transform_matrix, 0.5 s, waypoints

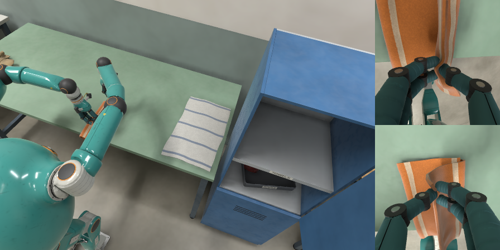R 628 -25 912, -1 0 -100, 0 -100 0, 0, tips 0 -8 146, 12 5 147, -12 5 147. L 443 -21 909, 1 -29 -96, 1 -96 29, 0, tips 0 9 145, 12 -5 147, -12 -4 147. Base. Camera -159 -655 1911, 61 13 -79, 32 -94 9
right matrix: 1.000 -0.003 -0.008 0.628 -0.003 -1.000 -0.003 -0.025 -0.008 0.003 -1.000 0.912; gripper: 0.000; thumb: 0.000 -0.008 0.146; index: 0.012 0.005 0.147; middle: -0.012 0.005 0.147
left matrix: 1.000 0.009 0.007 0.443 0.011 -0.956 -0.294 -0.021 0.004 0.294 -0.956 0.909; gripper: 0.000; thumb: 0.000 0.009 0.145; index: 0.012 -0.005 0.147; middle: -0.012 -0.004 0.147
base: 0.000 0.000 0.000

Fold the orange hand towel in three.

right matrix: 1.000 -0.008 0.002 0.632 -0.008 -0.999 -0.033 0.008 0.002 0.033 -0.999 0.876; thumb: 0.000 0.022 0.126; index: 0.012 -0.019 0.133; middle: -0.012 -0.019 0.133
left matrix: 1.000 0.003 -0.001 0.439 0.002 -0.923 -0.384 0.012 -0.002 0.384 -0.923 0.873; thumb: 0.000 -0.021 0.126; index: 0.012 0.019 0.134; middle: -0.012 0.019 0.133
